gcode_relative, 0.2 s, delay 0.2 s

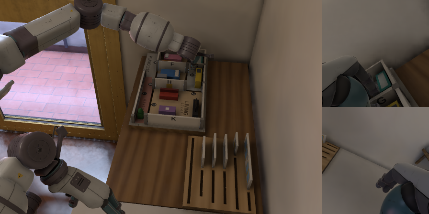R 651 -74 250, 0 -1 -100, 100 -5 0, 119, tips 21 -14 152, 30 130 154, 6 130 155. L 668 875 58, -3 18 -98, 20 -96 -19, 7, tips 22 -43 153, 30 -70 155, 6 -71 155. Base. Camera 947 -425 1042, -23 68 -70, 95 33 0

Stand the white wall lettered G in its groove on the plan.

T2 G91 G1 X6.3 Y-8.7 Z22.3 A0.0 B0.0 C-2.0 S16.9
T2 M100 (thumb) -0.1 0.5 0.0
T2 M100 (index) 0.0 -1.0 0.0
T2 M100 (middle) 0.0 -2.4 -0.9
